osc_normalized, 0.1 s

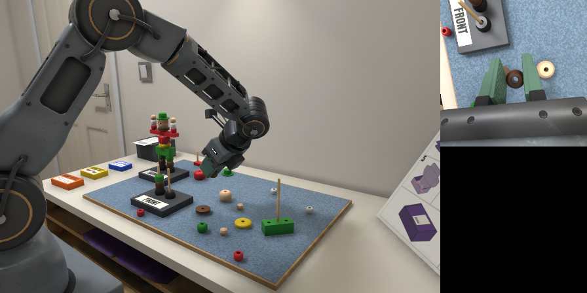R 501 -28 122, 3 67 -75, 100 -3 1, 23. Base. Camera -64 -521 382, 75 61 -26, 63 -78 -2

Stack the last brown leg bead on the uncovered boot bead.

[-0.074, 0.113, 0.029, -0.004, -0.004, 0.011, 0.59, 0.000, 0.000, 0.000]
